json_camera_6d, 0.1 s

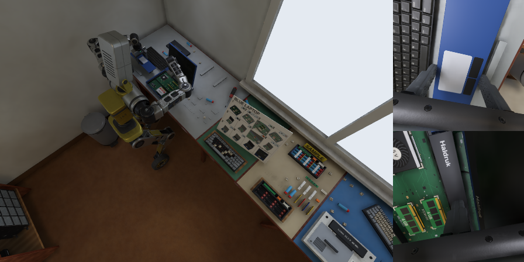R -163 -443 1548, 13 32 94, 73 -67 13, 0. L -465 -612 1595, 2 41 91, -75 61 -25, 77. Base. Camera 1268, -2 -41 -91
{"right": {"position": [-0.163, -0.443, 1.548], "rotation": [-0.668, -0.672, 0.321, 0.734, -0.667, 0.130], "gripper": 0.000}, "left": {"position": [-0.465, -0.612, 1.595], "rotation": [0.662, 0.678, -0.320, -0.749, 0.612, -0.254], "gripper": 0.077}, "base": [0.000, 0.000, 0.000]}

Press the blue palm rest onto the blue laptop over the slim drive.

{"right": {"position": [-0.162, -0.440, 1.553], "rotation": [-0.668, -0.671, 0.322, 0.734, -0.666, 0.134], "gripper": 0.000}, "left": {"position": [-0.464, -0.613, 1.596], "rotation": [0.663, 0.677, -0.320, -0.748, 0.611, -0.257], "gripper": 0.067}, "base": [0.000, 0.000, 0.000]}
